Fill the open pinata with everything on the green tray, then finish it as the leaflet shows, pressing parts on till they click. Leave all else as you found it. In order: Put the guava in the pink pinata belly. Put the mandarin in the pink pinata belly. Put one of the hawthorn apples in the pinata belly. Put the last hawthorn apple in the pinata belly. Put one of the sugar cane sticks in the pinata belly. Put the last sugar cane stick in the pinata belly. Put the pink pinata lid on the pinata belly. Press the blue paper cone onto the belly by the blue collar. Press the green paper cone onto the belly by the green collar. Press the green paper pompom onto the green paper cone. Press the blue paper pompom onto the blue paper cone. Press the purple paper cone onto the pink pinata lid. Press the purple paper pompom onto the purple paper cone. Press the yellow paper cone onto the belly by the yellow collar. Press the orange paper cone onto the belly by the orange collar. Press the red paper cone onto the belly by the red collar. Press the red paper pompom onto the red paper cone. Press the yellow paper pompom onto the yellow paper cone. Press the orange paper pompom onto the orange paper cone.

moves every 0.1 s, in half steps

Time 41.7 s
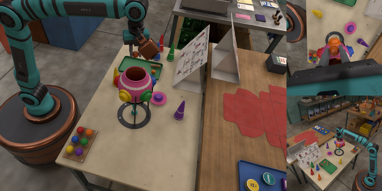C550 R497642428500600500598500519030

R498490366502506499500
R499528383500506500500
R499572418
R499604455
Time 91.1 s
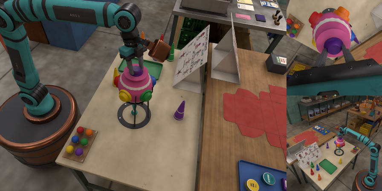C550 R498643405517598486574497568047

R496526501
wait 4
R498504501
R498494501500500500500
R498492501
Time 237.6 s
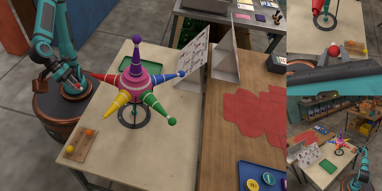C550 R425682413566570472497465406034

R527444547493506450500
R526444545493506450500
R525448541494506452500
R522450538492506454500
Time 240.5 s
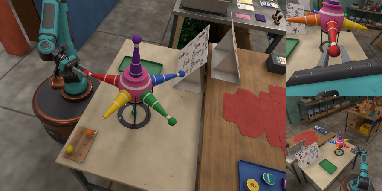C550 R438668422588532465476465409034

hold
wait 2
R503500497
R498500499
hold
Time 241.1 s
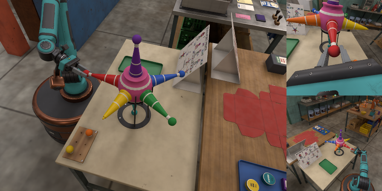C550 R438668422588533465476465409034

hold
hold
hold
R501500498
R503500497500500500514
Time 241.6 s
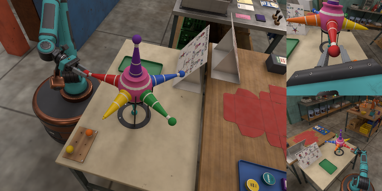C550 R438668422588532465476465409036

hold
hold
R499498498
R496498499
R481492505
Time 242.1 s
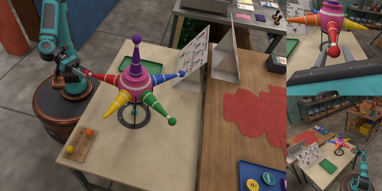C550 R438668422588532465476465409048

R460486512
R437480520497498503500
R423480522491496506500
R430490510482492511500
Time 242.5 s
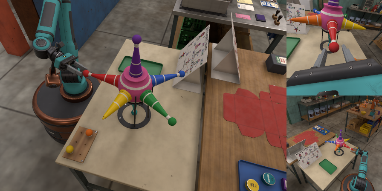C550 R431666425588533465477464410048

R447506495472488518500
R464520480464484522500
R476528469459482525500
R481532466459480525500
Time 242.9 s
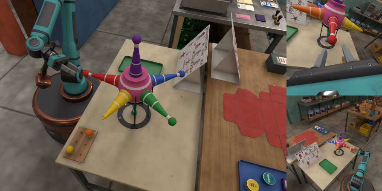C550 R424668423587536465488447416048

R484532461459480525500
R484534461459480527500
R485534458459482527500
R487536456459482527500
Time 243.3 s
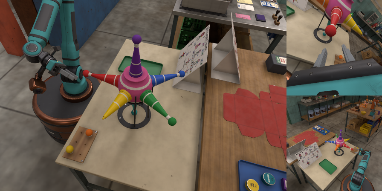C550 R421673418585540466505429429048

R486536454459482525500
R488538454459480525500
R487538452459480527500
R489538449459480527500
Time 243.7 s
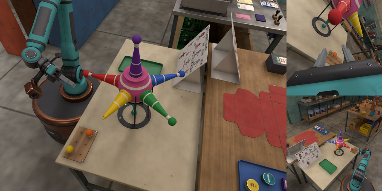C550 R420679411583544466523418448048

R488538447459480527500
R490538447459480527500
R490540445459480527500
R489540443459480527500
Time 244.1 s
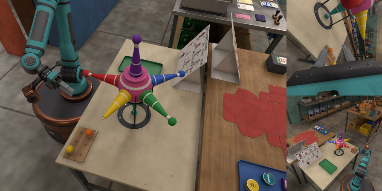C550 R419685403580549465540413470048

R491540440461480526500
R491538440462480528500
R492538438462482528500
R492538438460482529500
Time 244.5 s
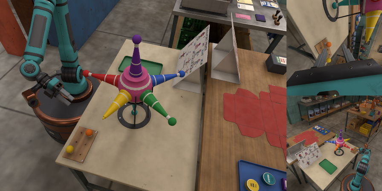C550 R417691393576553462555417494048

R494538437459480527500
R494538437459480527500
R494536436461480526500
R494536436462480528500
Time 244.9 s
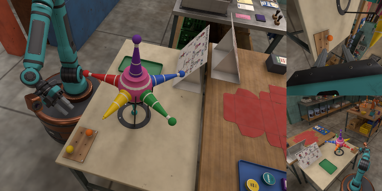C550 R417697383572555459566427517048

R494534436462480528500
R494532436460478529500
R494532437461478526500
R492532438461478526500
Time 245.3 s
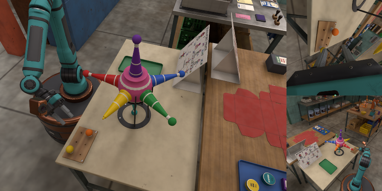C550 R416703373569557455572443539048

R492532438461478526500
R493530440462478528500
R491530442462478528500
R492532444462478528500
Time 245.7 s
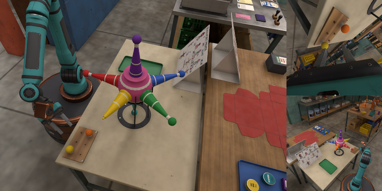C550 R415708364566558452573464558048

R490532445462478528500
R490530447464478528500
R489528451468478527500
R490522461473482522500
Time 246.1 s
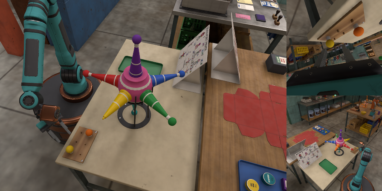C550 R414713355563558448569488571048

R492518471480486518500
R495510483
hold
hold
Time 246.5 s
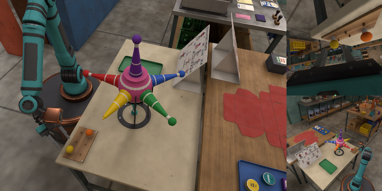C550 R413715351562558447565499576048

R498498501
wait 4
R499496504
hold
hold
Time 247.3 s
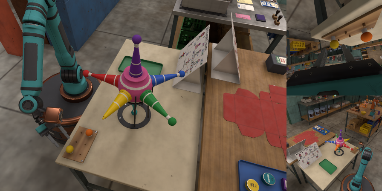C550 R413715352562558447565499576048

hold
hold
R510508491498500501500
R522518482
R538530470
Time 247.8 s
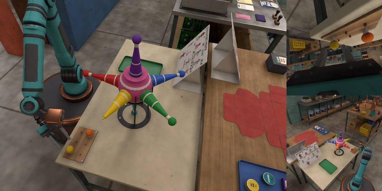C550 R415717350562558447565500576048

R542536464498500499500
R539534467
R530526474
hold
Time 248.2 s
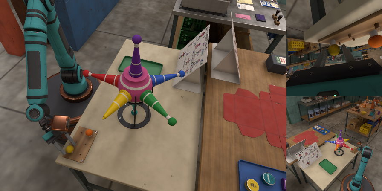C550 R421722345562557446565500576048

R509506494500500500500
hold
R500500500500500500460
R498498501500500500460
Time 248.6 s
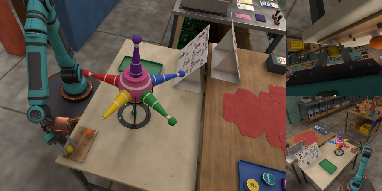C550 R422723344562557447565500576035

R498498501500500500460
hold
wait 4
R501474502
R502450501501500498500
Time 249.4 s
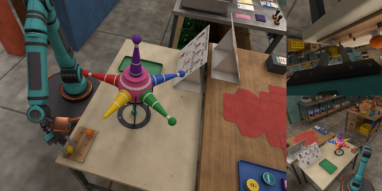C550 R422722344562557447565500576034

R513426503508496490500
R526418504515494480500
R532428504518492475500
R530448505518494475500
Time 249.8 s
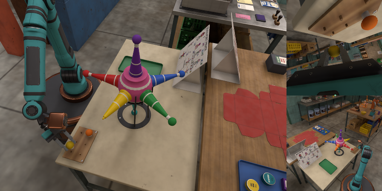C550 R425710345569555452563489577034

R521468503
hold
R504492501503498495500
hold
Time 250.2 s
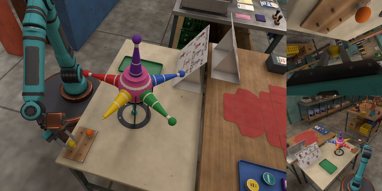C550 R427708345572553456561482577034

hold
hold
R504492501503498495500
R511486501508498492500
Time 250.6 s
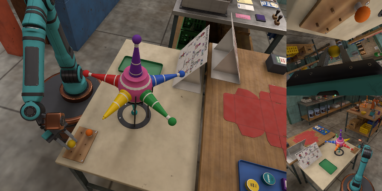C550 R428708345573552457560481578034

R521476503514496484500
R530466505521492476500
R534460506527490470500
R538454505530488465500
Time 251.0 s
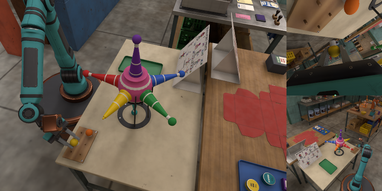C550 R432703345581548465554465577034

R538452505534488464500
R538448505534488462500
R538446505534486462500
R538444505534486462500
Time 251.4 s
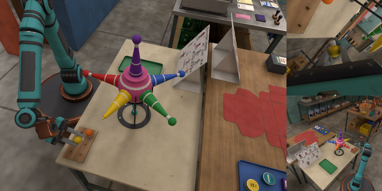C550 R438696346591536478540442571034

R538442503534486462500
R538440503534488462500
R540440502534488462500
R540440502534488462500
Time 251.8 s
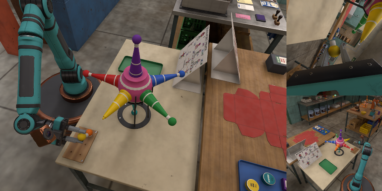C550 R445687346597521489523424561034

R542440504532488463500
R542440504532488463500
R545442505534488462500
R543444507534488462500
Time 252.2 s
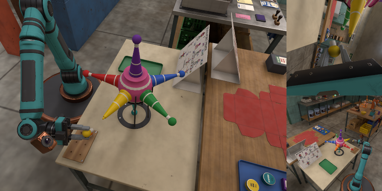C550 R452678346600503498504412547034

R543444507534486462500
R541446508534486462500
R539450508532486465500
R534456510529488468500
